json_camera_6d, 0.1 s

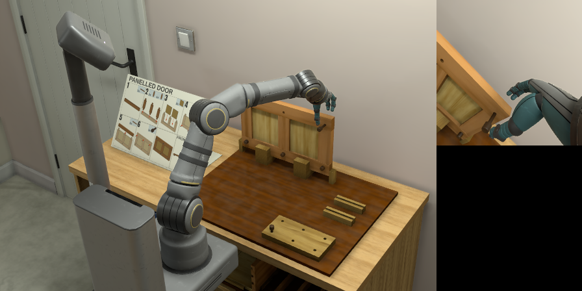R 330 -96 1962, 15 76 63, 59 -58 56, 66, tips 12 0 104, 20 79 105, 6 79 105. Base. Camera 1269, -6 -84 -54
{"arm": {"position": [0.330, -0.096, 1.962], "rotation": [-0.794, -0.283, 0.537, 0.588, -0.580, 0.564], "gripper": 0.066, "thumb": [0.012, 0.000, 0.104], "index": [0.020, 0.079, 0.105], "middle": [0.006, 0.079, 0.105]}, "base": [0.000, 0.000, 0.000]}

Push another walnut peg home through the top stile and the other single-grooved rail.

{"arm": {"position": [0.330, -0.084, 1.971], "rotation": [-0.795, -0.283, 0.537, 0.588, -0.580, 0.564], "gripper": 0.066, "thumb": [0.012, 0.000, 0.104], "index": [0.020, 0.079, 0.105], "middle": [0.006, 0.078, 0.105]}, "base": [0.000, 0.000, 0.000]}
